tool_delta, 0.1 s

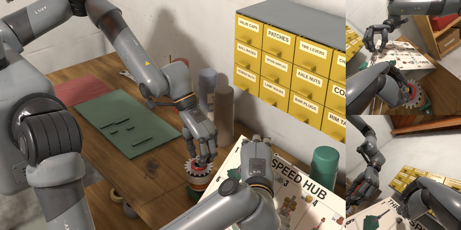R 151 650 815, 16 56 81, 8 -83 55, 12, tips 17 32 124, 25 61 124, 6 61 124, -14 61 121. L 32 738 930, 0 100 0, -63 0 77, 21, tips 17 -28 123, 25 -65 124, 6 -66 125, -13 -40 66. Base. Camera 1780, -3 54 84, 100 5 0

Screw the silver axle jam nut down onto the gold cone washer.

R501500500t500500500i500500500m500499500r500500500 L500501499501500482500t500500500i500500500m500500500r500500500 B500500500
